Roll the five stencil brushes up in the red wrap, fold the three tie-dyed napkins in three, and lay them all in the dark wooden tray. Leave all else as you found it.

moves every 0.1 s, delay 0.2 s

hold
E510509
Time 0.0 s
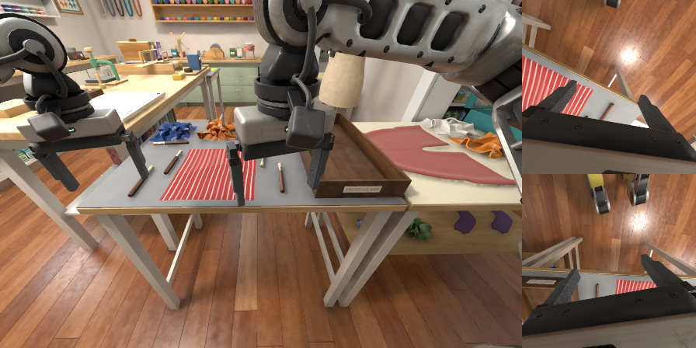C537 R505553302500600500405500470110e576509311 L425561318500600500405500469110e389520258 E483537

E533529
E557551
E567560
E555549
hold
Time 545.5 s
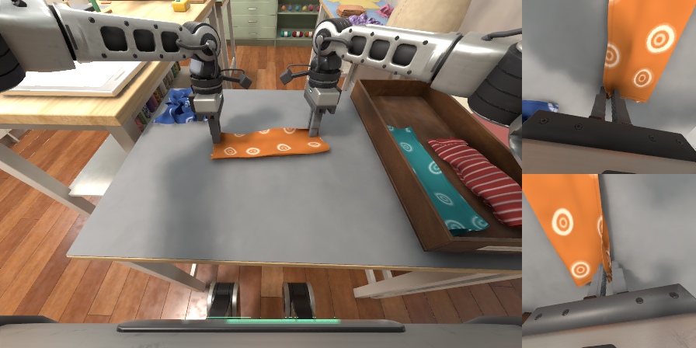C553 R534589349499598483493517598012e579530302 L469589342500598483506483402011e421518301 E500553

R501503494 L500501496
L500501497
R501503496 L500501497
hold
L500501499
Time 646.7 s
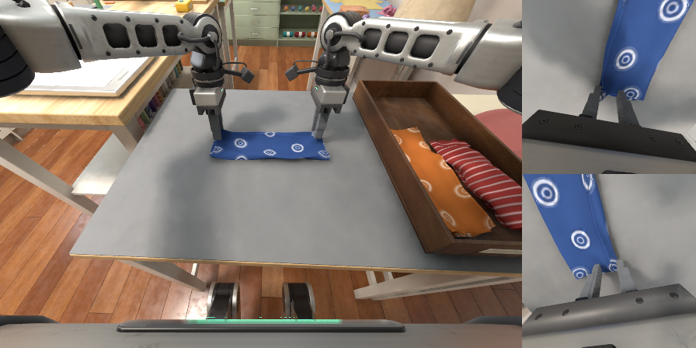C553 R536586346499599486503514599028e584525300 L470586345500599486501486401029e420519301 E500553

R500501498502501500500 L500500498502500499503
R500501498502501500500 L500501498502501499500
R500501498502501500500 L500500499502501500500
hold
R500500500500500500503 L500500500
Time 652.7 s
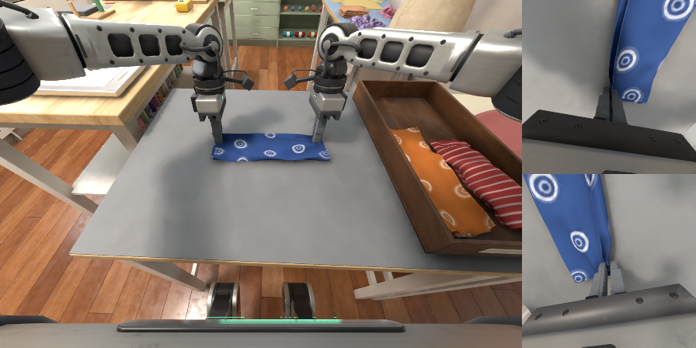C553 R536590343499598481499519598007e584528300 L470590342500598481503481402003e421522302 E500553

R501503498500500500500 L500500500501500500500
R501502498 L500499500
R500500498501500499500 L499498500501500501500
R500499499 L500496500502501501500
R501498499501499500500 L500495500502501500500
R501497498502500500490 L500494500502500500500
R500495498502500500500 L500493499502500500500
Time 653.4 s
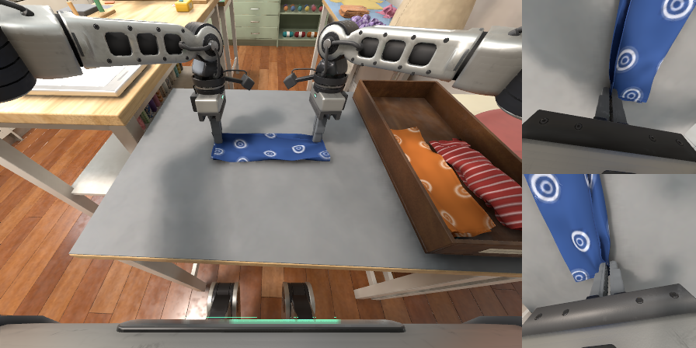C553 R536589343500598482499518598005e585527300 L470589342499599483503483401003e420520301 E500553

R500494498502500500500 L500493498502501500500
R500496499503500500500 L500494499502501500500
R500495499 L500495499502501500500
R501497499501500500500
hold
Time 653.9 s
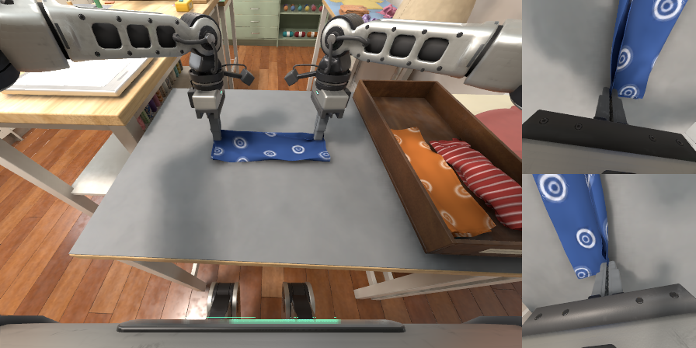C553 R536586342500599487498513599002e587525299 L470585341499599487502487401003e418518300 E500553

R500500500 L500500500
hold
hold
R500497499501500500500 L500497499501500499500
R500494498502500500500 L500494497502500499500
R500491496502500500500 L500492496503500500500
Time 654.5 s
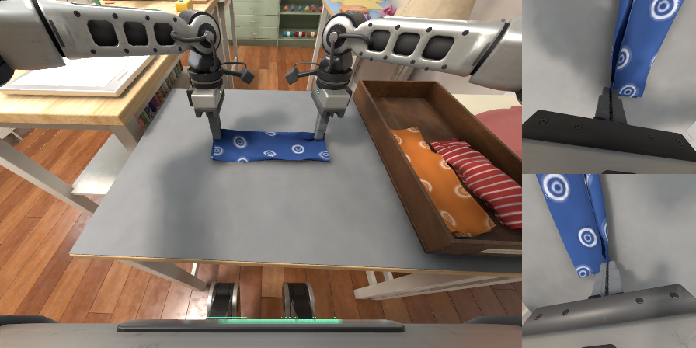C553 R536585341500599488498512599002e588524298 L470584341500599488501488401003e417518300 E500553

R500490495502500500500 L500491496
R500489495 L500490496502500500500
R500489496502500500500 L500490496
R500490496 L500490496502500499500
R500490496502500500500 L500490496502500499500
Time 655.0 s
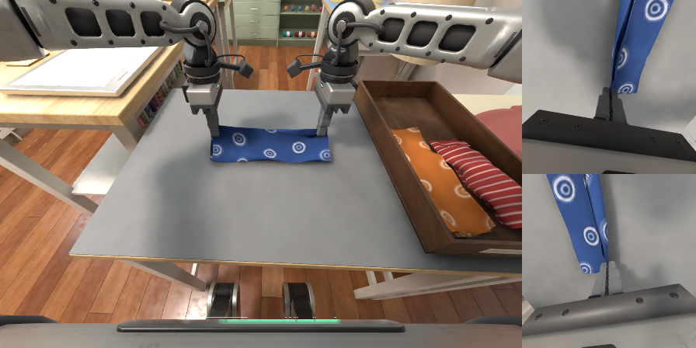C553 R536579339500600492498508600002e590521296 L470579338500600492501492400003e415514298 E500553

R499492496 L500492497502500500500
R500494497502501500500 L500495498
L500497499501500500500
hold
hold
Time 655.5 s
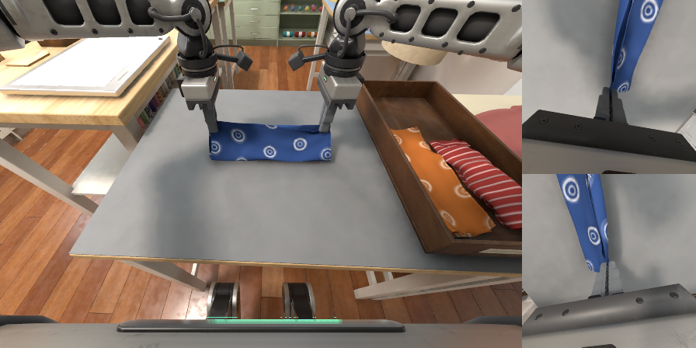C553 R536575337500600495499505600002e592519295 L470575337500600495501495400003e413512297 E500553

L500501500
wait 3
R499500500
R497497499 L498497501500501500500
R495495498500502500500 L495495503500502500500
R493493498500503500500 L493493505500503500500
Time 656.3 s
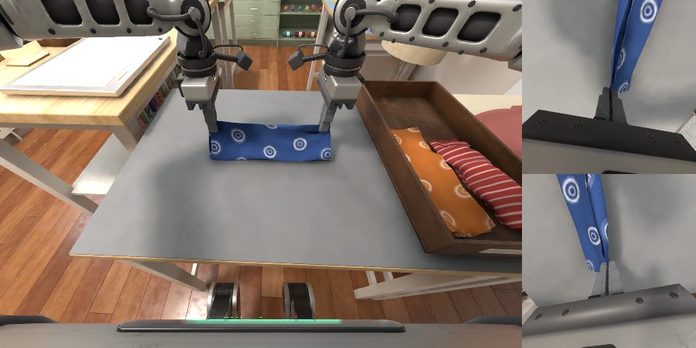C553 R535575337500600495499505600002e592519295 L470575337500600495501495400003e412512296 E500553

R492492497500503500500 L492492505500503500500
R492491497500504500500 L491491505501504500500
R491490497501504500500 L491490506501504500500
R489489496501504500500 L490489507500504500500
R488489495500505500500 L489488507500505500500
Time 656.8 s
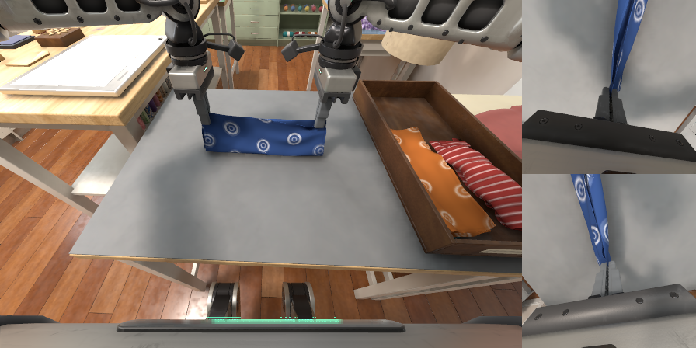C553 R531570336500600496506504600002e590517296 L465570340500600496494496400003e411511295 E500553

R488488496500505500500 L489488507501505500500
R487487496500505500500 L489488507501505500500
R486487496500506500500 L488487508500506500500
R486486495501506500500 L488486508500506500500
R485486495501506500500 L488486508501506500500
